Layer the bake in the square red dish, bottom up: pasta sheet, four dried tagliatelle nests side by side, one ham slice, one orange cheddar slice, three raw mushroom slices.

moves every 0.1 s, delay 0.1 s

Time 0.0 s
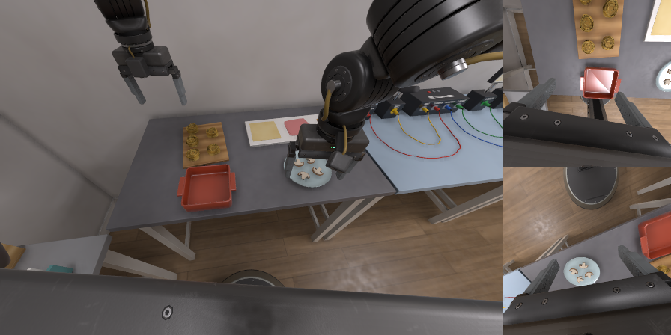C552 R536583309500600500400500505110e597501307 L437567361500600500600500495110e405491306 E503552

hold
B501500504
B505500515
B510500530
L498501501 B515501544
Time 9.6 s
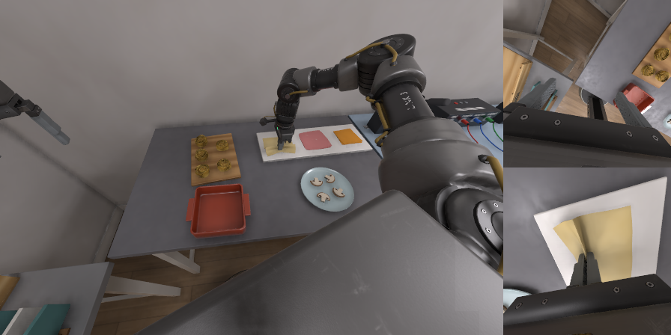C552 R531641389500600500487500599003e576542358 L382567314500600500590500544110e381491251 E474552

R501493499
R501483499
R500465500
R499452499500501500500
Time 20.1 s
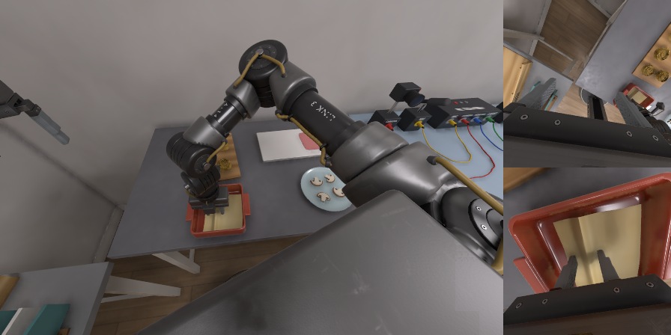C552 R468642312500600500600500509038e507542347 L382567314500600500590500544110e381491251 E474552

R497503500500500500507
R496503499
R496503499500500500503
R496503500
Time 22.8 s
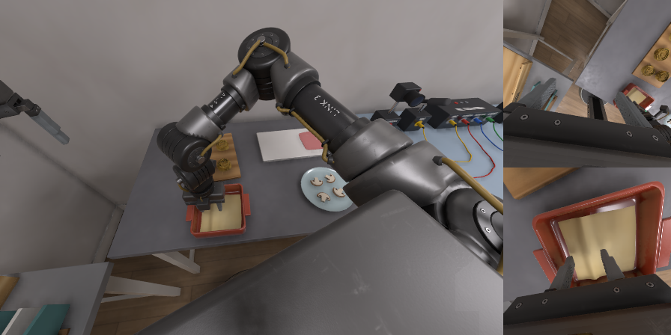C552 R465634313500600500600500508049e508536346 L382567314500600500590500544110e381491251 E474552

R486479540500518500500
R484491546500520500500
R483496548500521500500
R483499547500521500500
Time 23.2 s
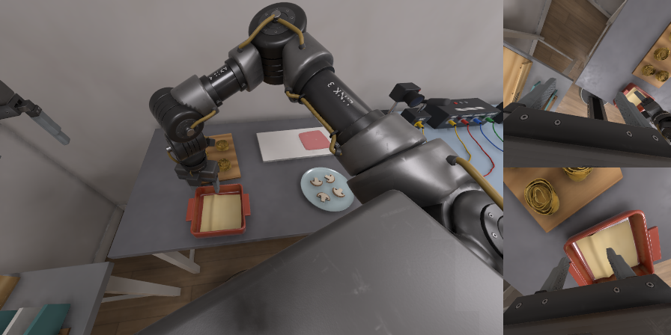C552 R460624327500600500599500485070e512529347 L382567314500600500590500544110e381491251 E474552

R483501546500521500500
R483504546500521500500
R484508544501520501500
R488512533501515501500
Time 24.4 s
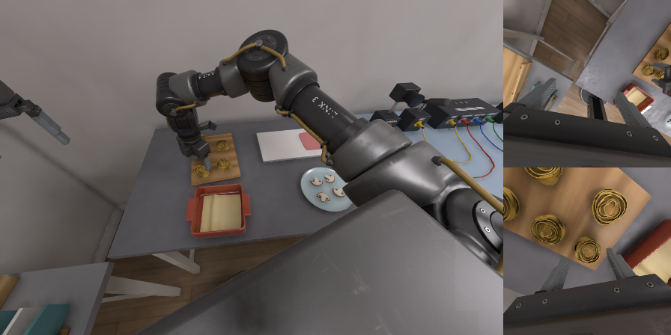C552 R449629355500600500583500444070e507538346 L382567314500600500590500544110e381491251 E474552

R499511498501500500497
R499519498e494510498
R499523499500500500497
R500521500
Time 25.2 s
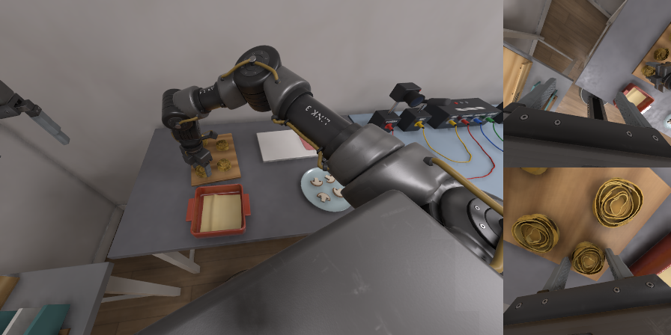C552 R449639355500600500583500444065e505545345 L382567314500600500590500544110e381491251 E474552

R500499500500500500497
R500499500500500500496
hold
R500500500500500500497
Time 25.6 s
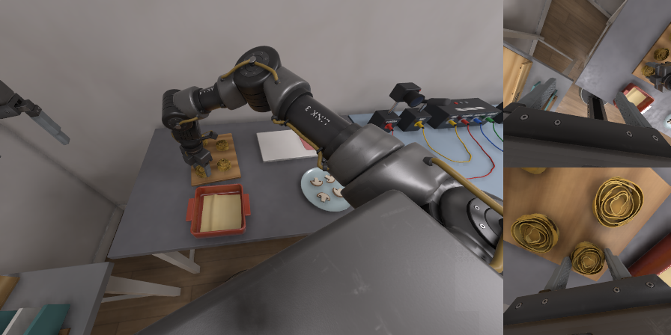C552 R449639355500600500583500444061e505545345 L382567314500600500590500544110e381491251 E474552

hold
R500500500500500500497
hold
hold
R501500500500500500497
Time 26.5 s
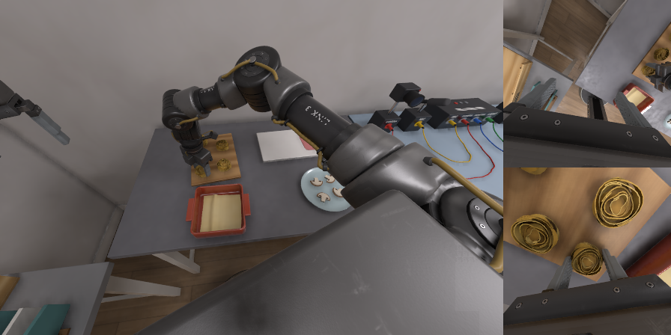C552 R449640355500600500583500444054e505545345 L382567314500600500590500544110e381491251 E474552

R500482498
R503470489
R507466478500501500500
R511471464500502500500
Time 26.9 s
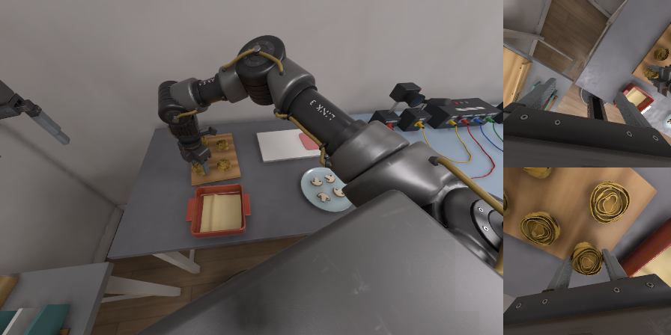C552 R450632352500600500583500444054e506541345 L382567314500600500590500544110e381491251 E474552

R514482453500503500500e511484503
R516492447500503499500e506489501
R516497446500503499500e500487497
R516501445499503499500e496490495
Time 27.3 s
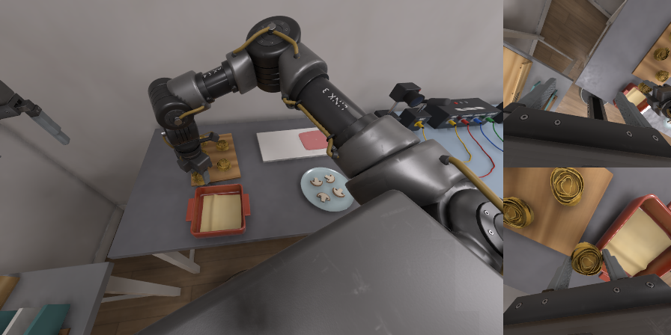C552 R455625334500600501581501441054e510534347 L382567314500600500590500544110e381491251 E474552

R516503445499503500500e492495494
R516504446499503500500
R515504449499503500500
R512504460
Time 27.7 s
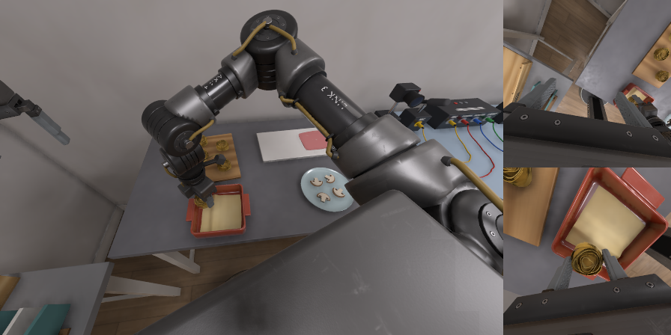C552 R462626313500600501578501438054e508531345 L382567314500600500590500544110e381491251 E474552

R508502472
R504501486500501499500
R502500495
hold
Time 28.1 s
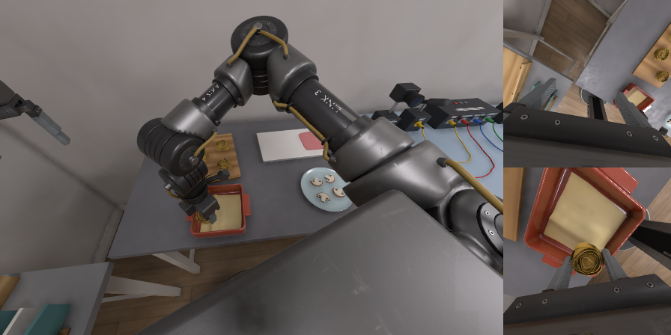C552 R464627303500600501577500436054e504533343 L382567314500600500590500544110e381491251 E474552

hold
hold
R500508500
R500517500
R500527500
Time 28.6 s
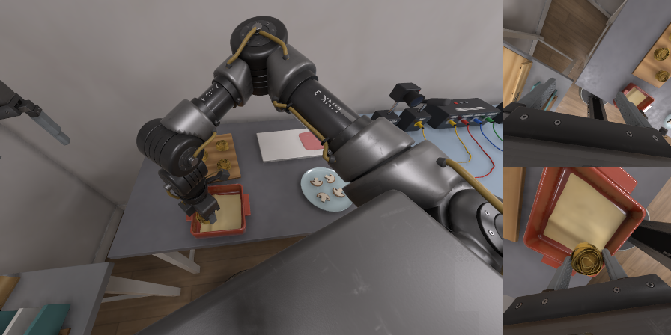C552 R464628303500600500577500436054e503533342 L382567314500600500590500544110e381491251 E474552

R500531500
R500526500500499501500
R500517500
R500507500
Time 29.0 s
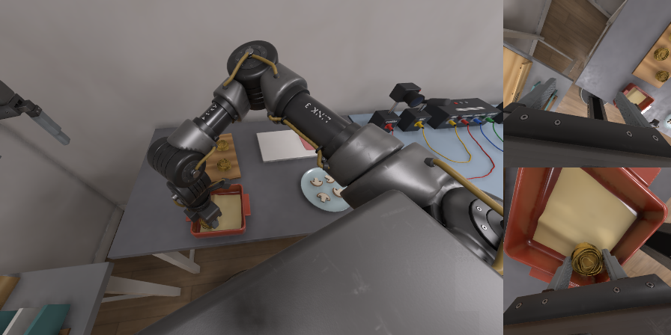C552 R465639303500600500577500436054e501542343 L382567314500600500590500544110e381491251 E474552

R501502499500500500510
R500500500
R500500500
hold
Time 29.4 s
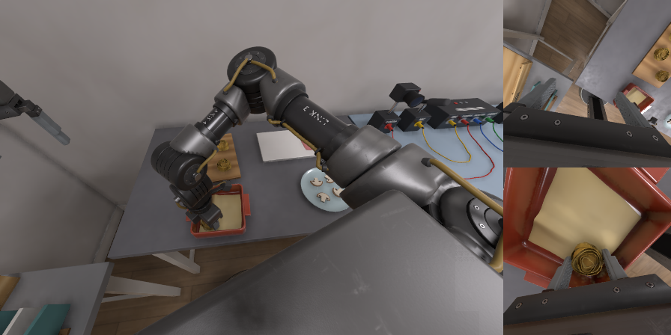C552 R464641303500600500577500437058e501544343 L382567314500600500590500544110e381491251 E474552

hold
hold
R500492500e501490500
R500482501e504482501
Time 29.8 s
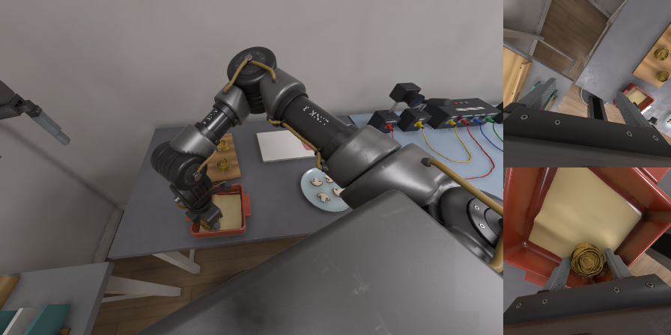C552 R464641303500600500577500437064e501544343 L382567314500600500590500544110e381491251 E474552

R501470506e509474502
R502463515500500500506e517469505
R503467530
R505478544
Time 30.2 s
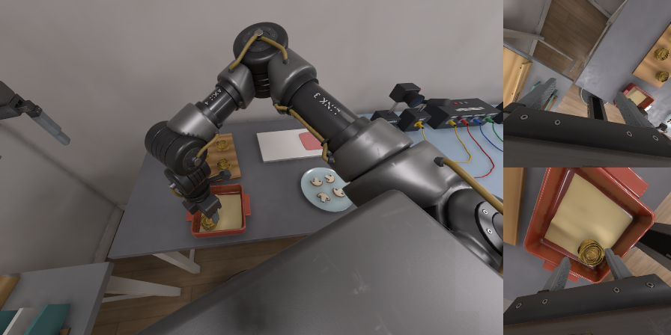C552 R465629307500600500577501437064e505535344 L382567314500600500590500544110e381492251 E474552

R506488553
R506494555
R506498555
R505499555
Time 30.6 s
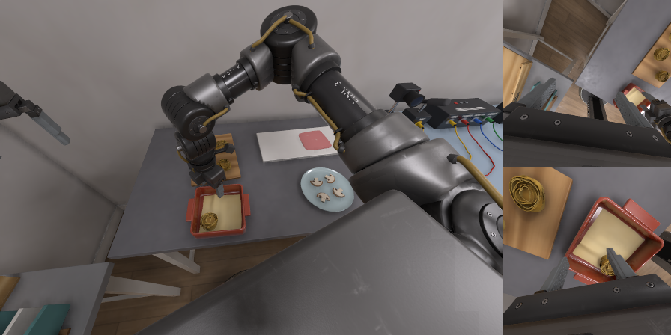C552 R467624327500600500577500437070e517530349 L382567314500600500590500544110e381491251 E474552

R505500554500499500500e518497506
R506502554e515499505
R506505554
R505509550501500500500
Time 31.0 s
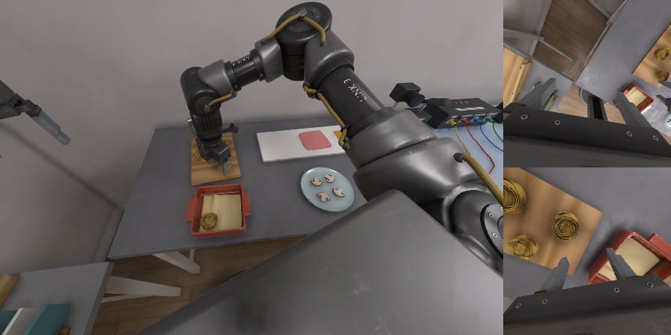C552 R469624349500600499578500437070e525530352 L382567314500600500590500544110e381491251 E474552

R503513535
R502514520
R501510507
hold
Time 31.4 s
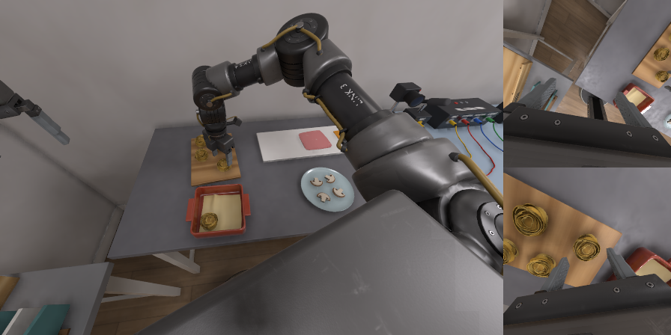C552 R470629362500600499578500438070e526534354 L382567314500600500590500544110e381491251 E474552

hold
hold
hold
R500505500
R500511500500500500497
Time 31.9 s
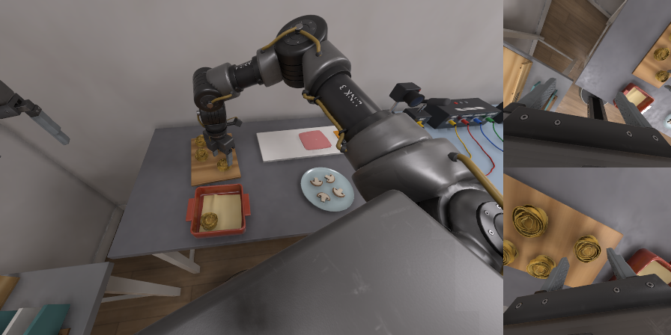C552 R470629362500600500578500437070e526535354 L382567314500600500590500544110e381491251 E474552

R501518500500500500496
R500522501
R500520501500500500497
R500514500
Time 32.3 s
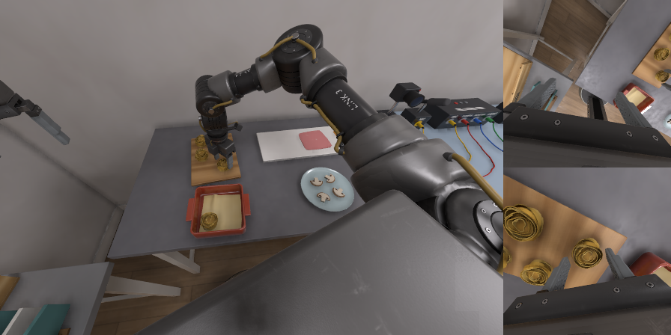C552 R470636362500600500578500437066e525539354 L382567314500600500590500544110e381491251 E474552

R500507499
hold
hold
R500500500500500500497
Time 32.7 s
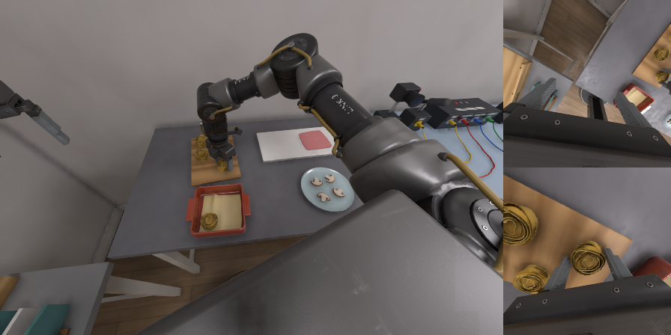C552 R470639362500600500578500437063e524542355 L382567314500600500590500544110e381491251 E474552

R500500500500500500496
hold
R501499500500500500497
hold
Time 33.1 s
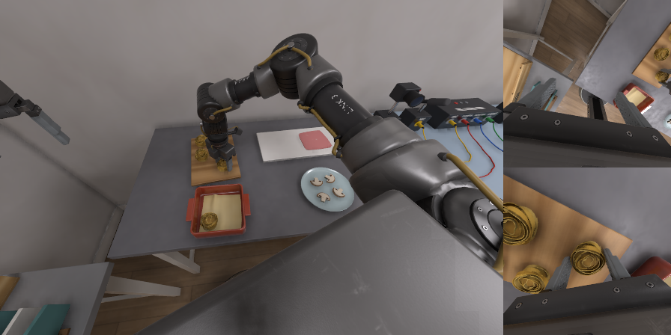C552 R470639362500600500578500437059e524542355 L382567314500600500590500544110e381491251 E474552

R500499500500500500497
R500500500
hold
hold
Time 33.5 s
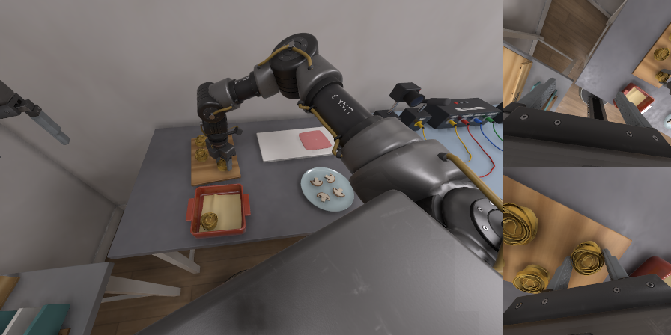C552 R470639362500600500578500437055e524542355 L382567314500600500590500544110e381491251 E474552

hold
R500491500
R500481498
R502469487e507475498
R505465473
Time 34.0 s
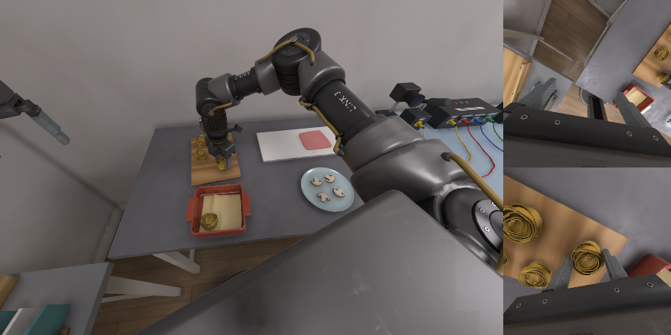C552 R470635362500600500578500437055e525539354 L382567314500600500590500544110e381491251 E474552

R508471457
R510483447
R510493442
R510498442500501500500e494495497
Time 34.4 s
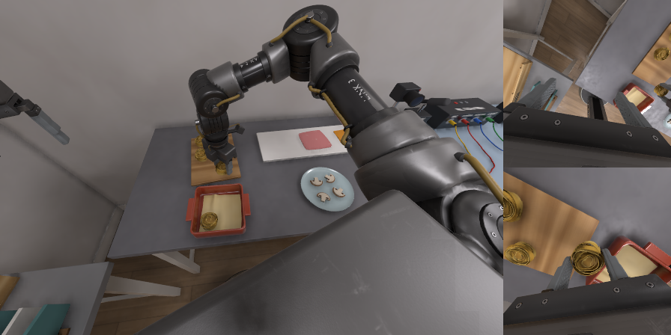C552 R473625345500600500578500437055e528531354 L382567314500600500590500544110e381491251 E474552

R510502441e488497496
R510503440e482500494
R510504440e476503492
R510503444e473502490
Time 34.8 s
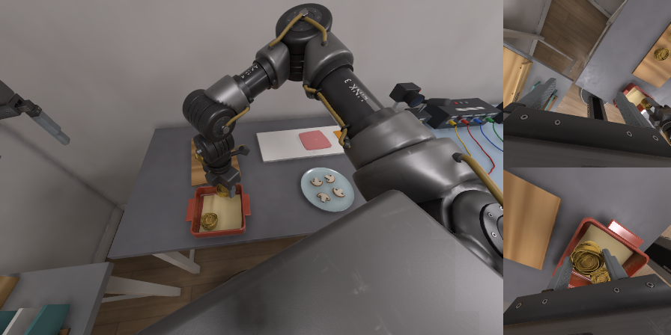C552 R478626322500600501577501437055e524530352 L382567314500600500590500544110e381491251 E474552

R508502456e476501490
R506502470e482501492
R503502484
hold
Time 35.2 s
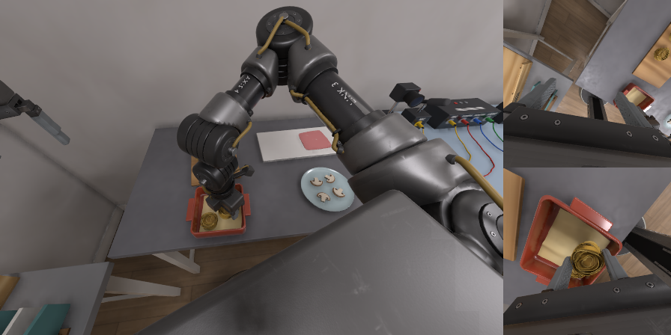C552 R481627306500600501577501437055e515531349 L382567314500600500590500544110e381491251 E474552

hold
hold
R500507500499501500500
R500516500
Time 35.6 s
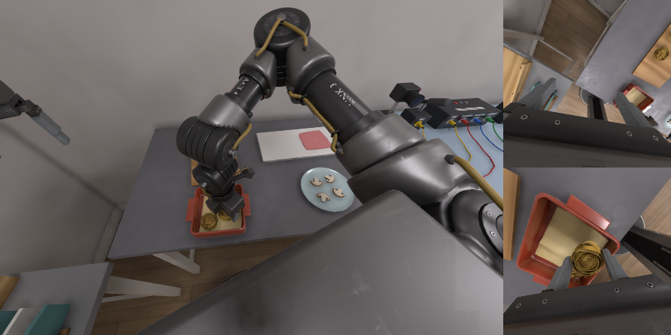C552 R481627305500600500577500437055e514531348 L382567314500600500590500544110e381491251 E474552

R500527500
R500531500
R501526500
R501517500
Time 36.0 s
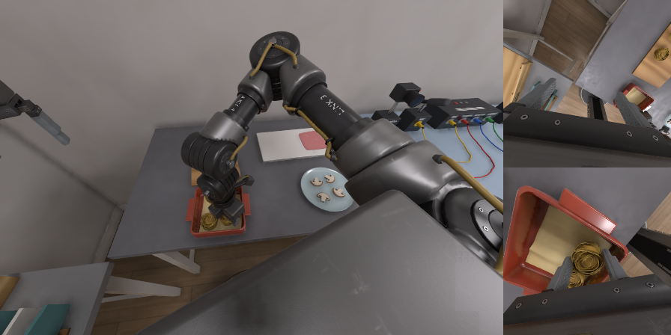C552 R481637305500600499577500436055e512540349 L382567314500600500590500544110e381491251 E474552

R500508500
R500503500500500500510
R500500500
hold
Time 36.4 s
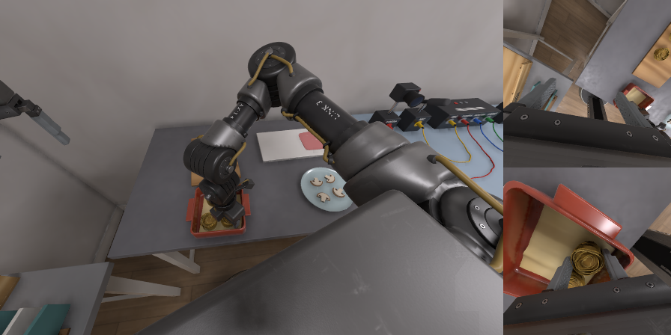C552 R481641305500600499577500436058e512544350 L382567314500600500590500544110e381491251 E474552

hold
hold
hold
R500491500
R500481501
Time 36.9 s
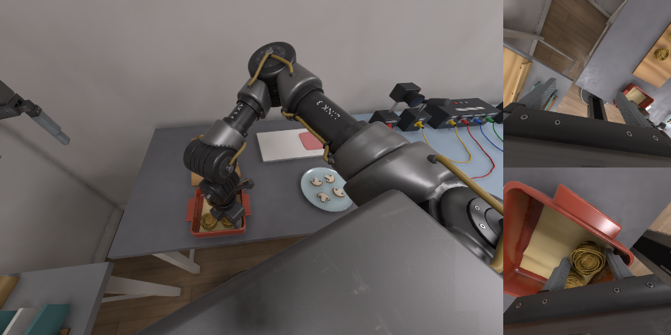C552 R481640305500600499577500436065e512544349 L382567314500600500590500544110e381491251 E474552

R499468509
R497461518500500500505e519461501
R494467535e527468505
R492479548
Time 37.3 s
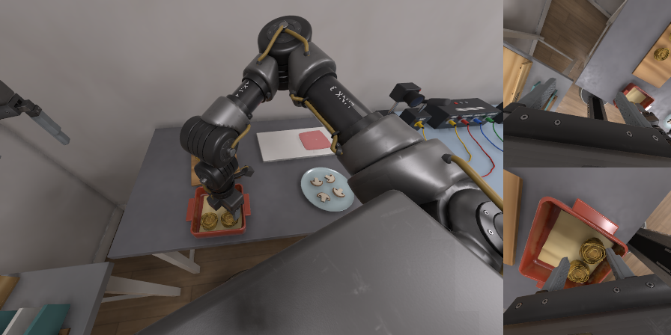C552 R480628310500600500577500436070e516534350 L382567314500600500590500544110e381491251 E474552

R491490556
R490495559
R490498558501499500500
R490500558
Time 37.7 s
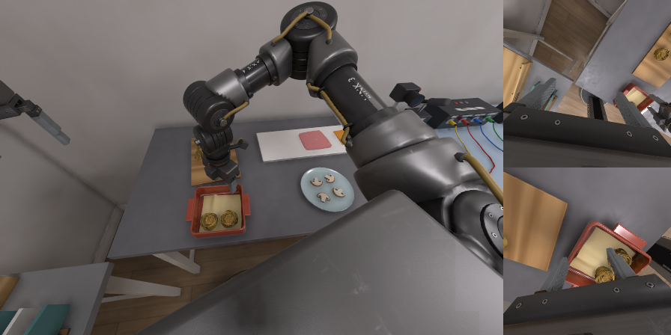C552 R476624331500600499577499436070e527530353 L382567314500600500590500544110e381491251 E474552

R490500557e503500501
R490500558e498499499
R490500558
R490501558
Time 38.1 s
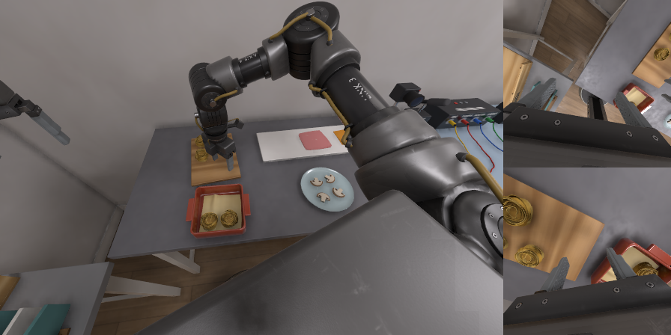C552 R472623355500600499577499437070e528530354 L382567314500600500590500544110e381491251 E474552

R490501557
R490502557
R490505556
R490510553501499500500
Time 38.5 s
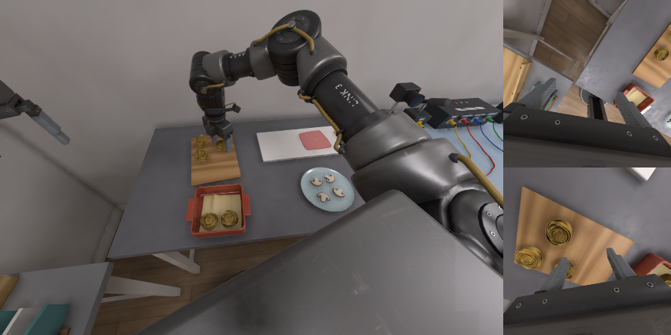C552 R468624377500600499577499437070e522533352 L382567314500600500590500544110e381491251 E474552

R492513538
R494514522
R497510509
R499505503
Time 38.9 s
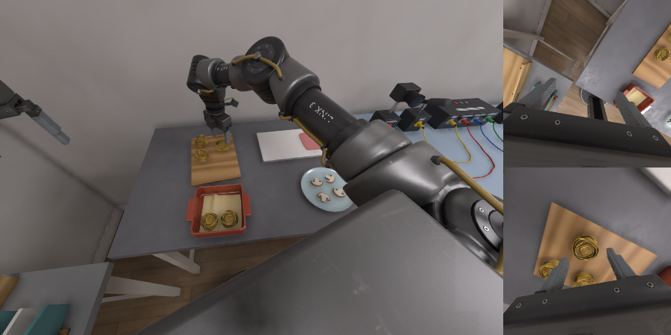C552 R466629391500600499578499437070e510542348 L382567314500600500590500544110e381491251 E474552

hold
hold
hold
R500505500
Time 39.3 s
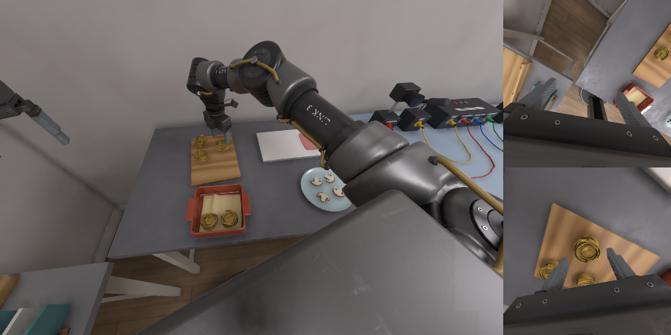C552 R465629391500600500578500437070e508543347 L382567314500600500590500544110e381491251 E474552

R500511500500500500497
R500519500
R499523501
R500521501500500500497
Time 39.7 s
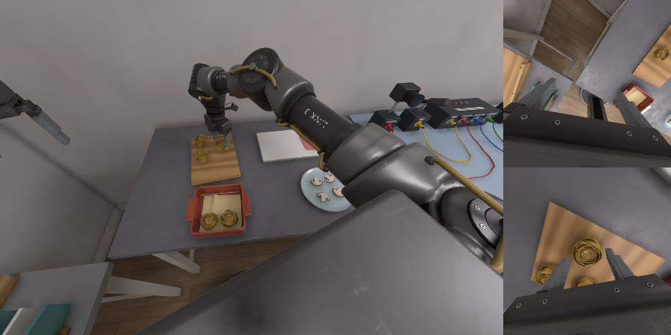C552 R465634391500600500578500437067e507546347 L382567314500600500590500544110e381491251 E474552

R500514500
R500507500
hold
hold
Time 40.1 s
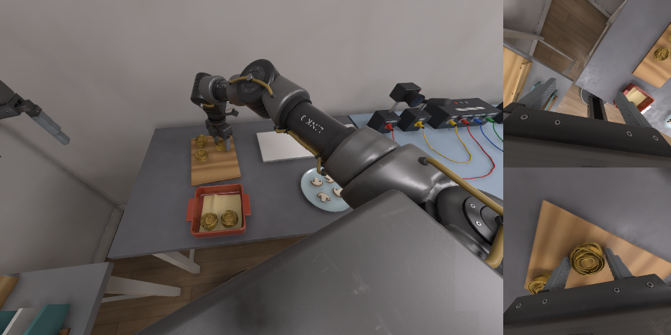C552 R465640392500600500578500437064e506551347 L382567314500600500590500544110e381491251 E474552

R500500500500500500497
R500500500500500500496
hold
R500499499500500500497
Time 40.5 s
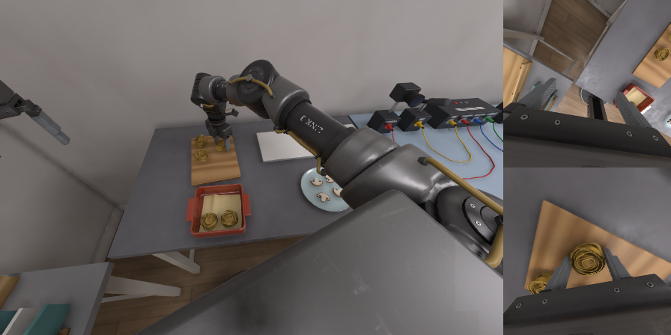C552 R465640392500600500578500437060e506551347 L382567314500600500590500544110e381491251 E474552

hold
R500499500500500500497
hold
R500500500
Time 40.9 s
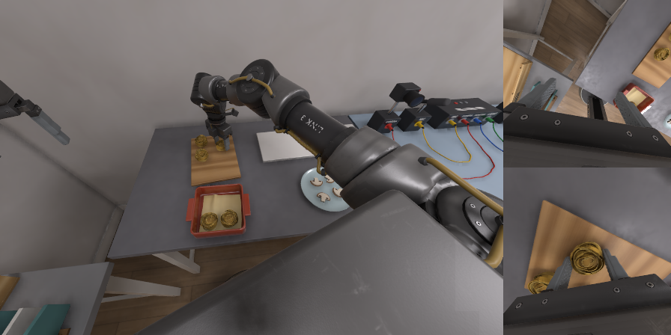C552 R465639392500600500578500437055e506551347 L382567314500600500590500544110e381491251 E474552

hold
R500500500500500500497
R500500500500500500496
R500500500500500500508
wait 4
R501491500
R501480497
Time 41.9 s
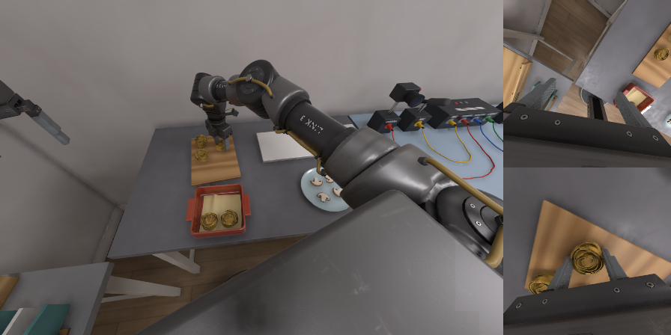C552 R465639392500600500578500437054e506551347 L382567314500600500590500544110e381491251 E474552

R503469486
R506465472
R509470457
R511482446e541475513
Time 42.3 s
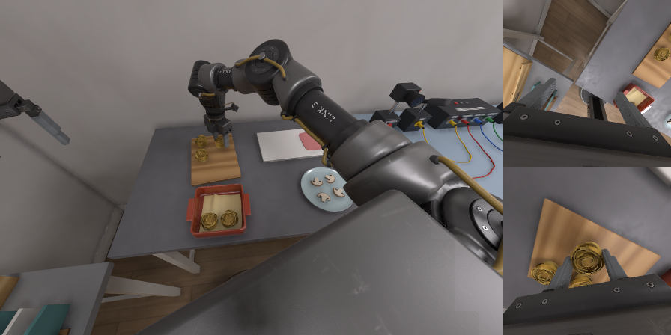C552 R466630387500600500578500437054e513541350 L382567314500600500590500544110e381491251 E474552

R512493440499501500500e534484510
R512498439
R512501439
R512502439
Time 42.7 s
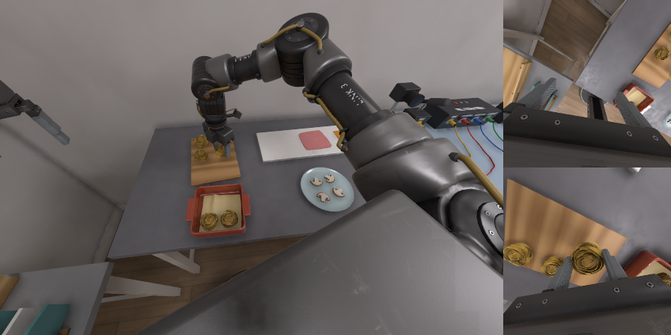C552 R470625365500600501578501437054e527533354 L382567314500600500590500544110e381491251 E474552

R512503439
R512504439e499500500
R512504439e493500498
R511503442e487495495
